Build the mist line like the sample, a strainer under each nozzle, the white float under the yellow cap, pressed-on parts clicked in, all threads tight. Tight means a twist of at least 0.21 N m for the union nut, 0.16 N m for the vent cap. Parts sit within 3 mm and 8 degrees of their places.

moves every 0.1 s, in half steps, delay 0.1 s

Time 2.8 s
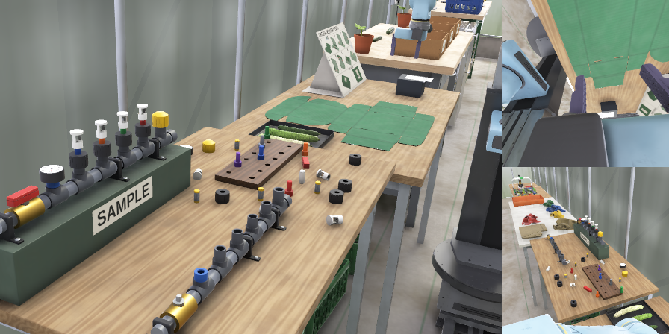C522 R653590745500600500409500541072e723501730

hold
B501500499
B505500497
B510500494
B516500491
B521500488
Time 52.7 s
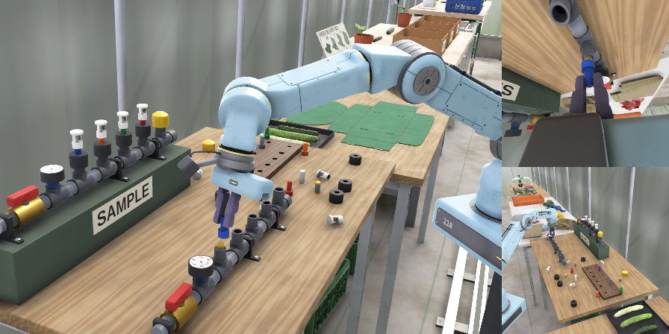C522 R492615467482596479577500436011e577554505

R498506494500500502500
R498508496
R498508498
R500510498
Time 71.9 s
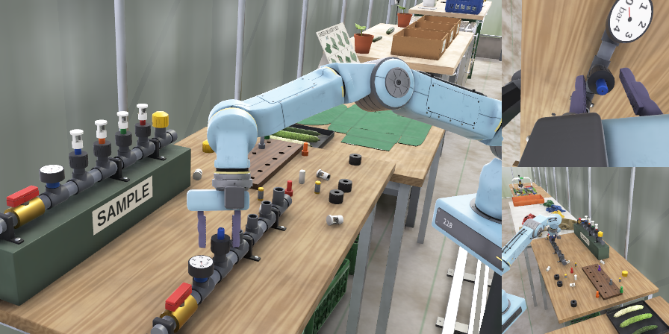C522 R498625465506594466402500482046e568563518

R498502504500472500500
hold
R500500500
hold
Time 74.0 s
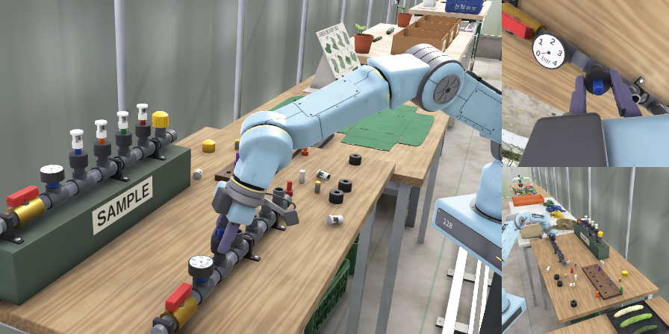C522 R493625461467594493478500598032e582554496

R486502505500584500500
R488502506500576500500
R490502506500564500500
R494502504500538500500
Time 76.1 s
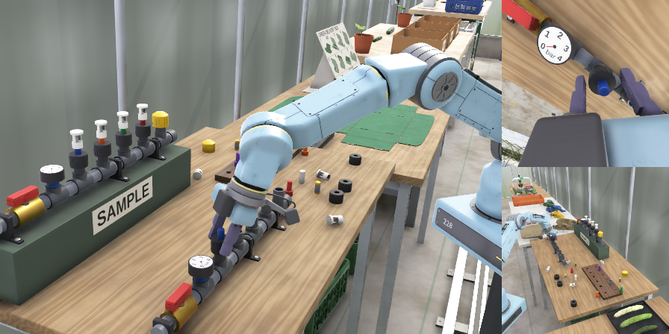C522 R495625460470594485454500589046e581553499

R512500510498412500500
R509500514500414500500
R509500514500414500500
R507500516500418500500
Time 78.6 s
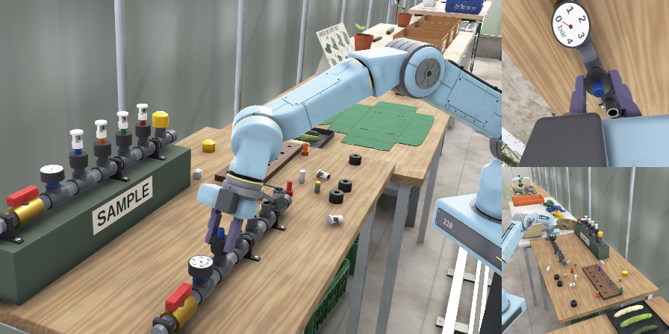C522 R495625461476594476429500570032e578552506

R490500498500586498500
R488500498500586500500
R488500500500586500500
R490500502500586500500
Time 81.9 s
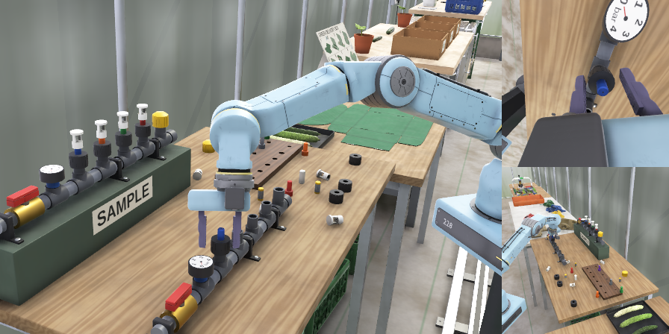C522 R498625464504594466401500489046e569563516

R498502502498472500500
R500500500
hold
hold
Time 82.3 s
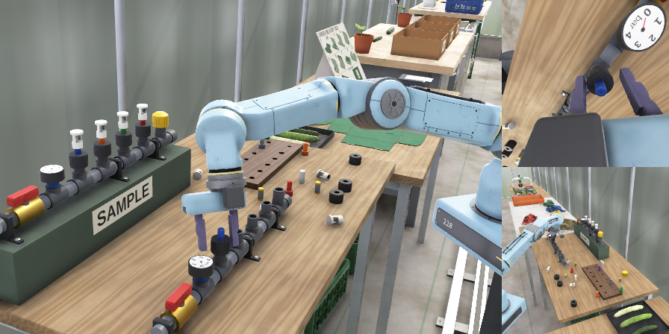C522 R498625466512594468407500464046e566572514

R498500498502500500481
R496500498502504500500
R496500494500526500500
R498498494500550500500
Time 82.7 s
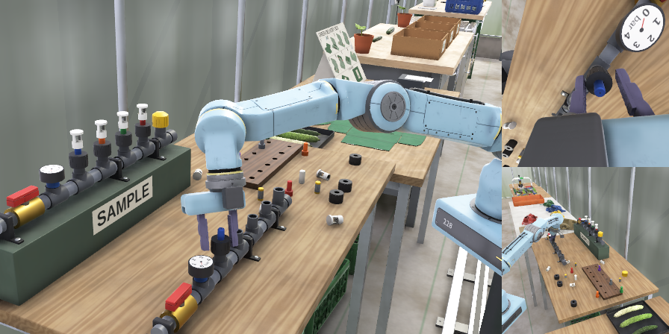C522 R497625465512594468406500466035e566573513

R500498492500568500500e524424501
R498498490500578500500
R496498490500586500492
R494498490500586498500
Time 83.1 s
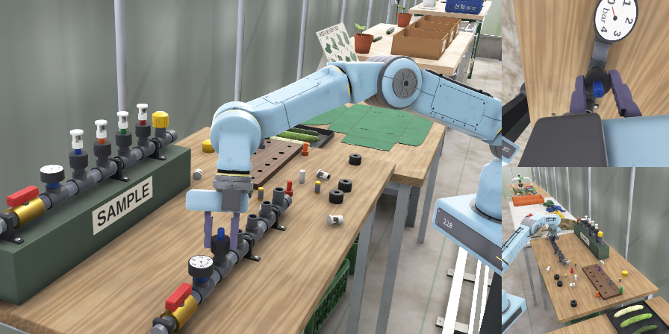C522 R497625463493594466402500520032e573556513

R492498492502586498500
R492500494500586498500
R490500494500588500500
R490500496500586498500
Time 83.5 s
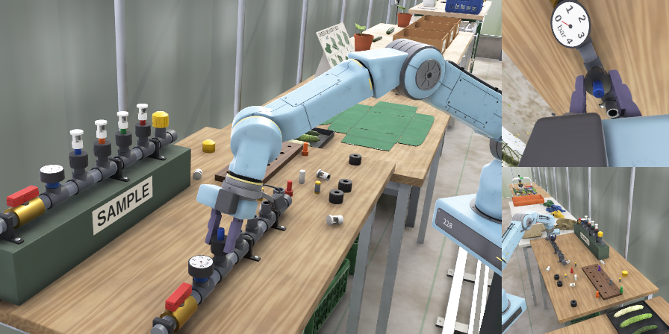C522 R495625461476594476428500570032e578552505

R490500498500586498500
R488500500500588500500
R488500502500586500500
R488500502500584500500
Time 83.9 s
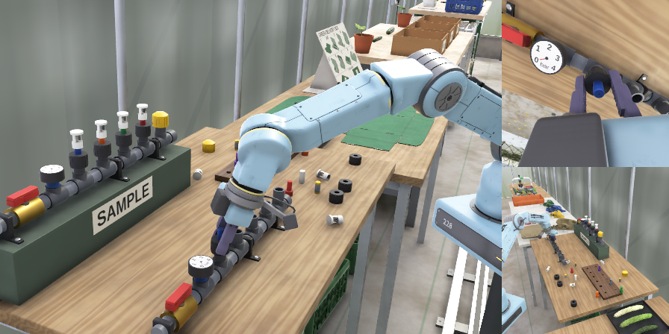C522 R492625461466594495486500599031e583557492

R490500504500574500500
R492500504500564500500
R496500502500538500500
hold
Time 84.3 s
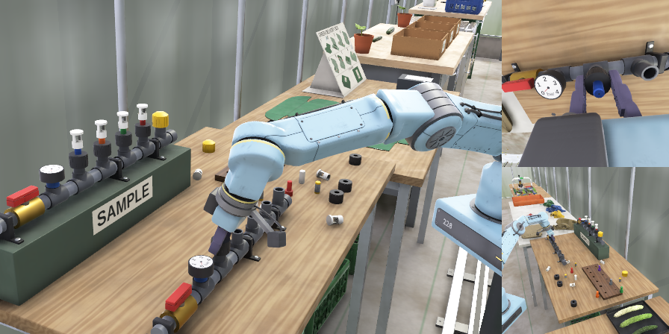C522 R490625462469594514543500591031e581571487

hold
R500500500500500500514
hold
hold
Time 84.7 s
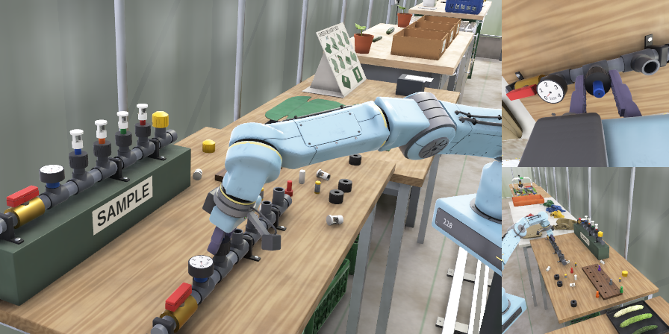C522 R490625462470594516548500588033e580574487

R500500500
R500500500500496500500
R502500494500476500500
R504498488500452500500
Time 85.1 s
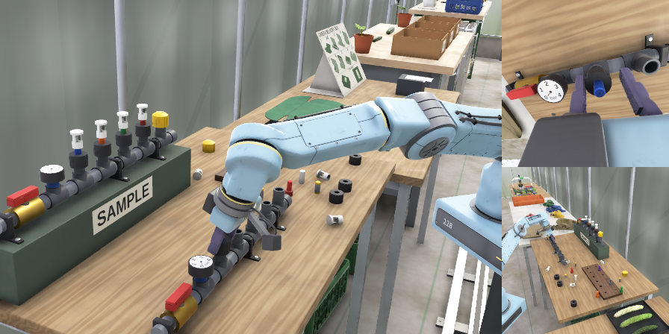C522 R490625462470594516547500588046e580573487

R510498488500434500500
R514500493500420500500
R516500497498416500500
R516498501498416500500
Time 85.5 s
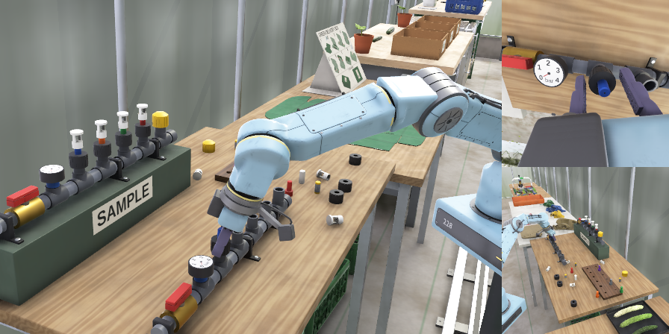C522 R492625460466594500501500600046e583561489

R516500503500414500500
R516500505500414502500
R512500508500414502500
R512498510500414500500
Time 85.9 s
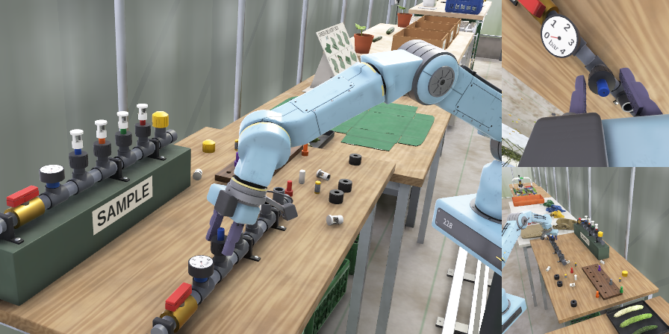C522 R495626460473594480440500580046e580552502

R511500514500414500500
R509500514500414500500
R507500514500416500500
R505500514500418500500
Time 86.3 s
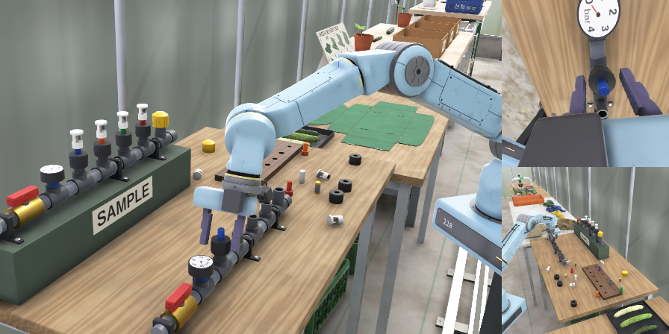C522 R498625463493594467402500519046e571557515

R501500514500426500500
R496502512498436498500
R496502506498460498500
R500502502500486500500
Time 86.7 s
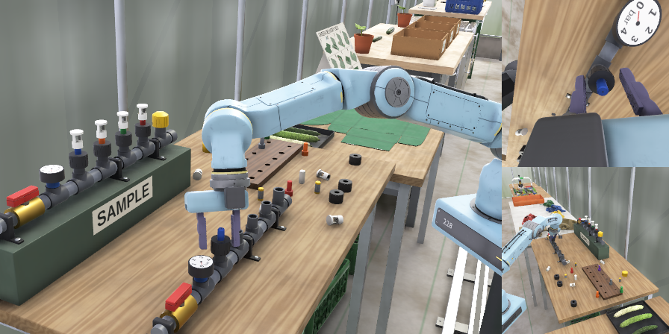C522 R498625466510594467404500471046e567569515

hold
R500498500500500500500
hold
hold
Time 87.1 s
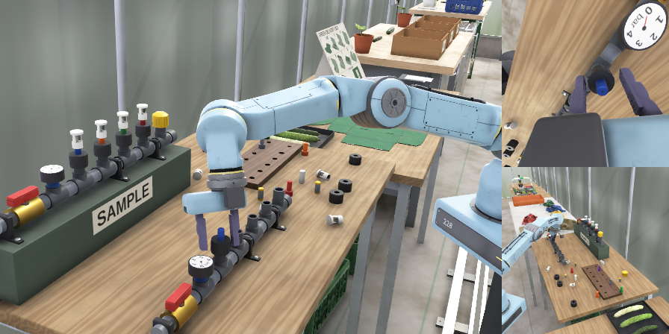C522 R498625466512594468406500465046e566571514

R496500498500500500481
R492500498500504502500
R496502494500526500500
R500498492500550500500
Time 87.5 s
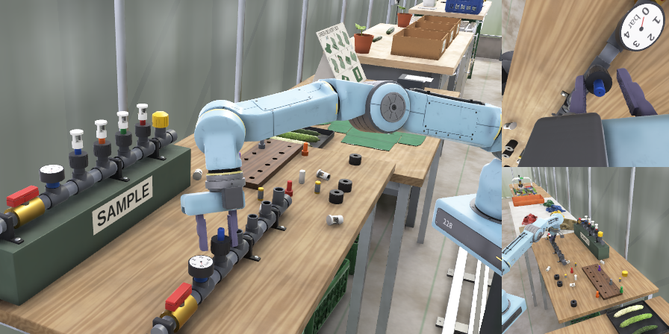C522 R497625465511594468406500466037e566573513

R498500490500568500500
R498500490500578500500e530430491
R496500490500582500492
R494500490502584500500
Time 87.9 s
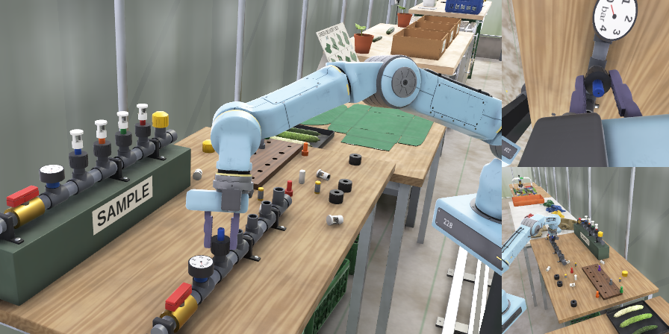C522 R497625463495594466401500513032e571559514

R492500490502586500500
R490500492502586500500
R488500494502586498500
R488500494500586498500
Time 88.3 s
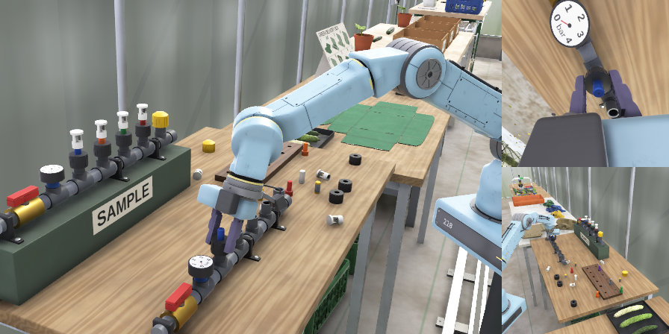C522 R495626461476594476429500571032e578552505

R486500497500586500500
R486500499500586500500
R486500503500586500500
R486500503500582500500
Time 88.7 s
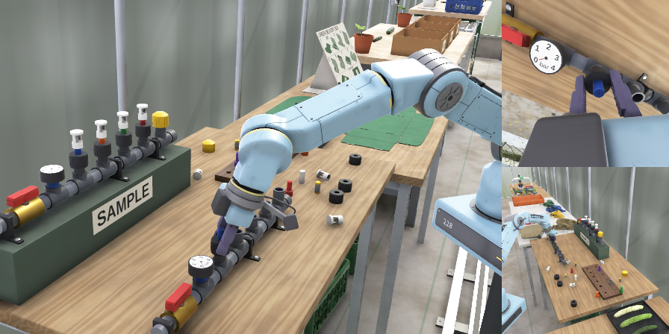C522 R492626461466594496488500599032e584557492

R488500504500576500500
R490500504500562500500
R494500504500536500500
R496500502500512500500
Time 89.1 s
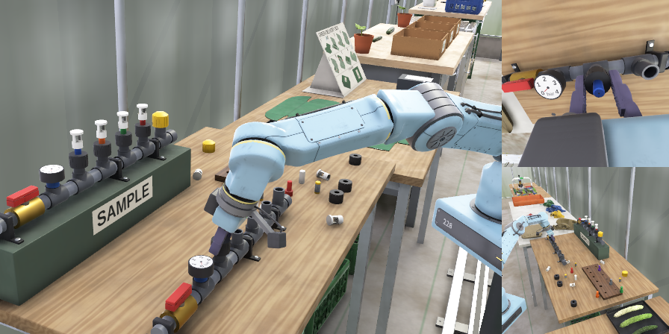C522 R490626462469594515543500590032e581571487

hold
hold
R500500500500500500500
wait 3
R500500500500500500514
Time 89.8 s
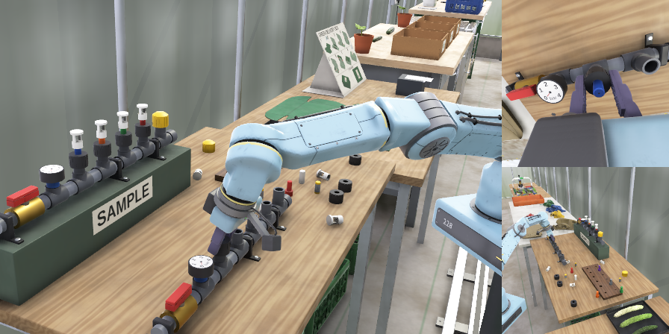C522 R490626462470594516548500588032e580574487

hold
hold
hold
R500500500500498500500
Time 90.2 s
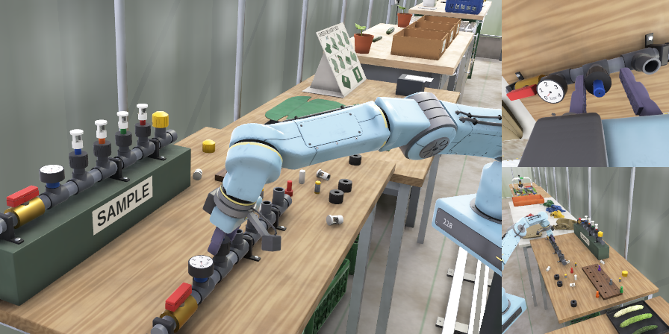C522 R490626462470594516548500588046e580574487

R502500496500480500500
R504500488500456500500
R508498488500436500500
R512500492500422500500
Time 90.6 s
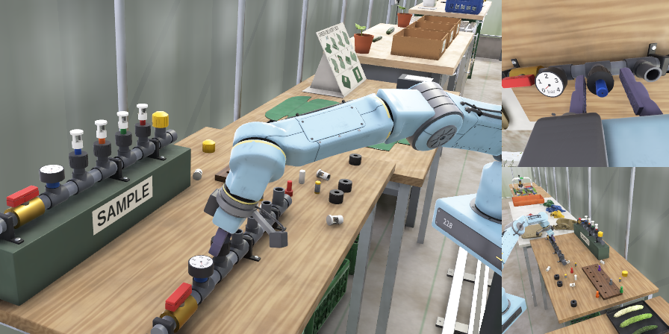C522 R490626460467594509527500596046e581569487

R516498497500418500500
R516498499500416500500
R516500501500414500500
R516500505500414500500
